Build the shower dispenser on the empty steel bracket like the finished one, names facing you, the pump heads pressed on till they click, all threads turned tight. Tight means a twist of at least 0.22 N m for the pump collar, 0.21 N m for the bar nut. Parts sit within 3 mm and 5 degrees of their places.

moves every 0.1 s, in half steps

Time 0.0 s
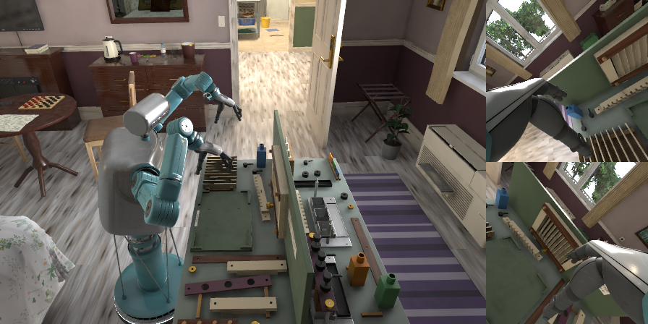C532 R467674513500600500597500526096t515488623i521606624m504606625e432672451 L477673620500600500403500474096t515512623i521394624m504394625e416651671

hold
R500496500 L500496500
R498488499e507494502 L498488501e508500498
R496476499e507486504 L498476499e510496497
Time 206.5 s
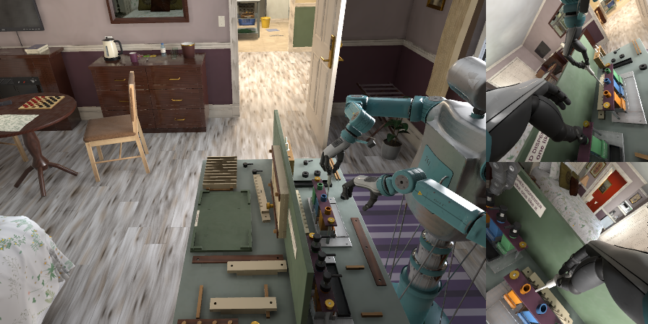C532 R582685522501600501403501478004t515535625i521556626m504553626e621649598 L591678468487598516564521426049t515485624i521421625m504421625e652641382

R506518473498490500500
R501516492
R500510500
R500504500e500494502
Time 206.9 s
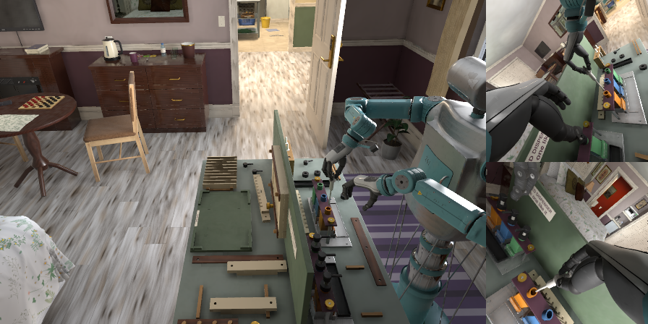C532 R583688518501600500404501473004t515535625i521556626m504553626e621651596 L591678469487598516563521426049t515485624i521421625m504421625e652641382

R500502500
hold
hold
R504512502498500502500
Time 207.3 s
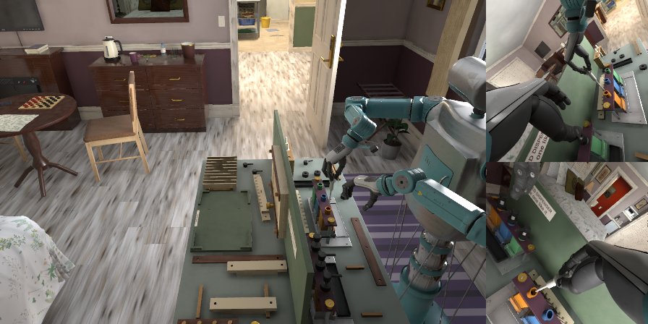C532 R583688518500600500404501473004t515535625i521556626m504553626e621650596 L591678468487598516563521426049t515485624i521421625m504421625e652641382

R506522503497500506500
R506532503
R502538502
R500552500
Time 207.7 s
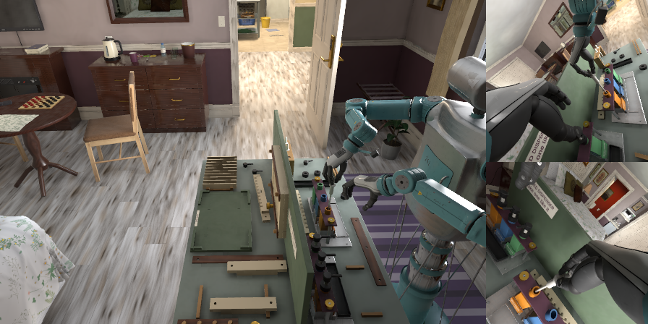C532 R584694519498600499404497473004t515535625i521556626m504553626e622654598 L591678468487598516563521426049t515485624i521421625m504421625e652641382

R500562498
R500570500
R500570500
R500556502e506522499
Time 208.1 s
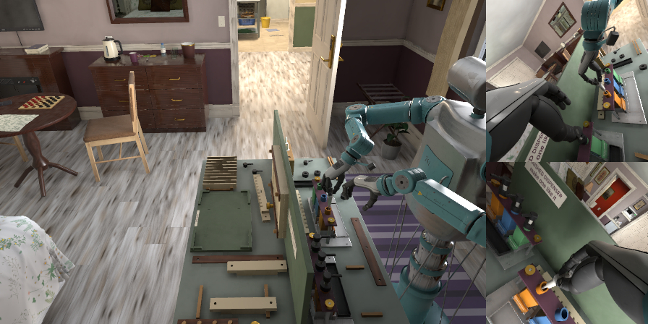C532 R584709518498600499404498473004t515535625i521556626m504553626e624662598 L591678468487598516564521426049t515485624i521421625m504421625e652641382

R500536500
R500526500
R500524500
R502516500
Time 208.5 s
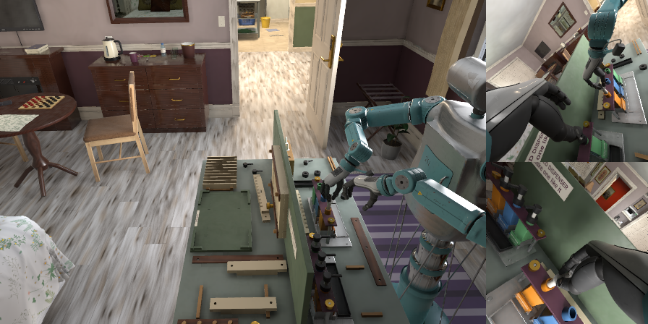C532 R584715519498600499404498473004t515535625i521556626m504553626e625665598 L591678468487598516563521426049t515485624i521421625m504421625e652641382

hold
R500500500
hold
R500502500
R500512500
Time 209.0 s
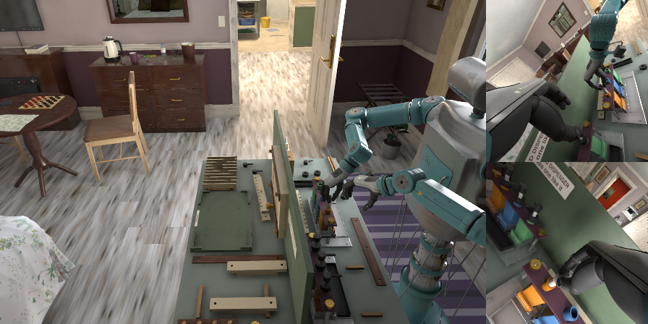C532 R584717518498600499404497473004t515535625i521556626m504553626e625666598 L591678468487598516563521426049t515485624i521421625m504421625e652641382

R500524500
R500530500
R500528500
R500522500
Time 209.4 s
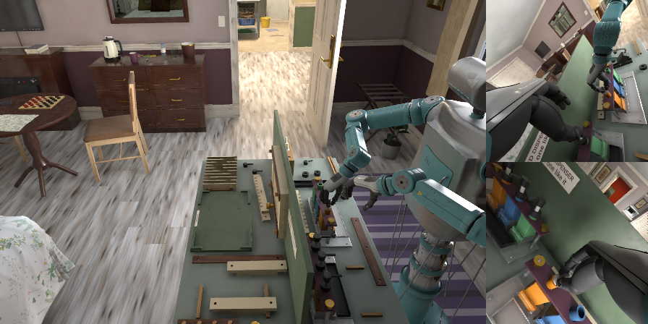C532 R584722519498600499404498473004t515535625i521556626m504553626e626669597 L591678468487598516564521426049t515485624i521421625m504421625e652641382

R500514500
R500506500
hold
R500502500
hold
Rt500503499
Rt500501500i500499500m500499500
Rt500499500i500501500m500501500
Rt500499500i500502500m500502500
Rt500498500i500502500m500503500
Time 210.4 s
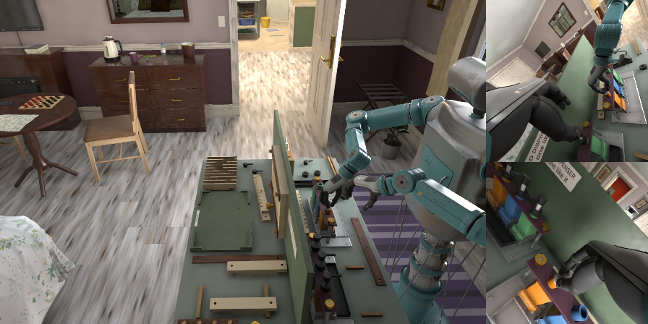C532 R584724518498600499404497473006t515534625i522557626m504554626e627669597 L591678468487598516563521426049t515485624i521421625m504421625e652641382

Rt500497500i500503500m500503500
Rt500494500i500507500m500507500
Rt500491500i500510500m500512500
Rt500494500m500510500
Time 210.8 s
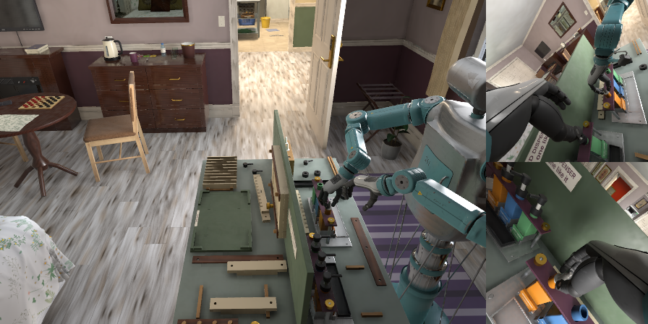C532 R584724519498600499404498473015t515530625i522561626m504559626e627670597 L591678468487598516563521426049t515485624i521421625m504421625e652641382

Rt500497500
hold
hold
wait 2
R500496500
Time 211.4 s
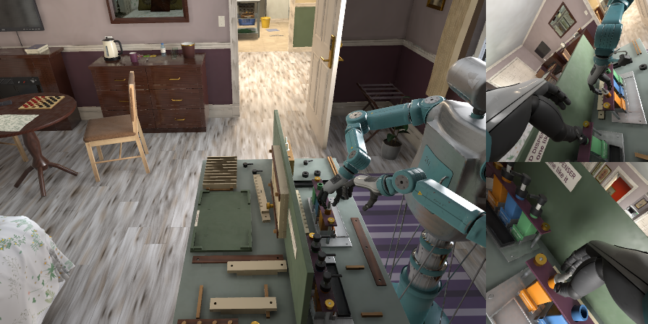C532 R584724518498600499404498473027t515526625i522568626m504567626e627670597 L591678468487598516563521426049t515485624i521421625m504421625e652641382

R500474500
R501452506500504500500
R499452532500520500500e500474518
R500464562500538500500e507480528
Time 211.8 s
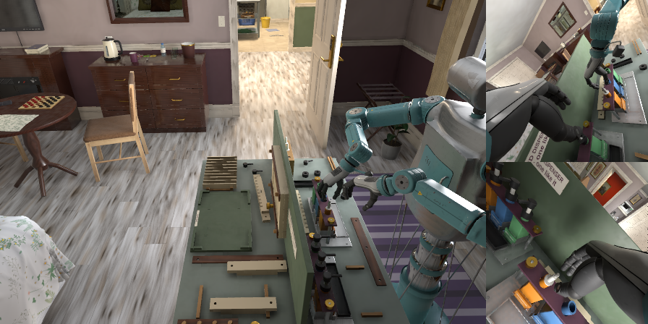C532 R584715523497600499402497483027t515526625i522568626m504567626e626666599 L591678468487598516563521426049t515485624i521421625m504421625e652641382

R499480580500550500500e515492535
R500494588500554498500e519500532
R498500589502554498500e519500530
R498502589502554498500e519502528
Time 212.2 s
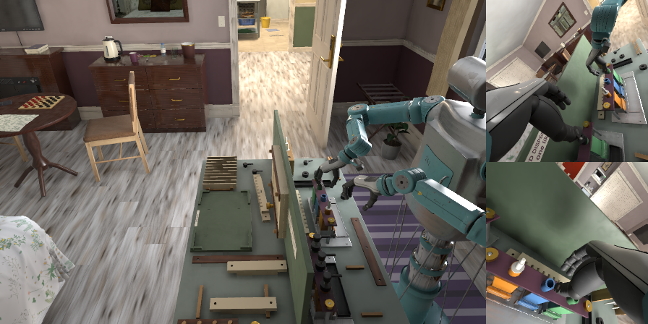C532 R584714542498600500402498522027t515526625i522568626m504567626e630665606 L591678468487598516563521426049t515485624i521421625m504421625e652641382

R500500588502554500500e519502528
R500500588502554500500e519500526
R500500588500554498500e521498528
R498502589500554498500
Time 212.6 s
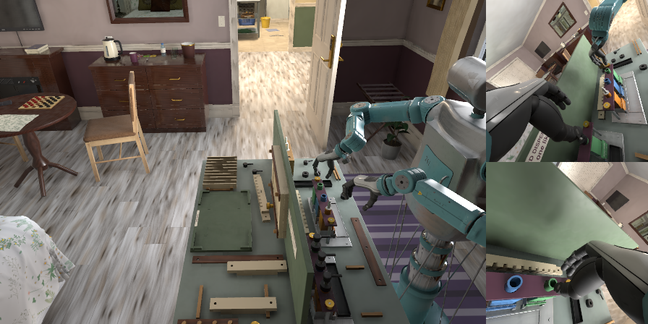C532 R584714561499600500419499558027t515526625i522568626m504567626e634665612 L591678468487598516563521426049t515485624i521421625m504421625e652641382

R500506586500552500500
R500514586502552500500
R498530589502554498500
R498550589500554498500
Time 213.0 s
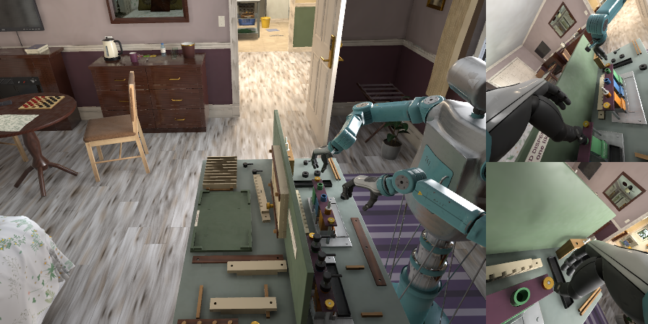C532 R583717577500600501443499582027t515526625i522568626m504567626e639667617 L591678468487598516563521426049t515485624i521421625m504421625e652641382

R500570584500552500500e519518510
R499584580500548500500e516522504
R499592576500546500500e514528497
R501592572500544500500e509532489
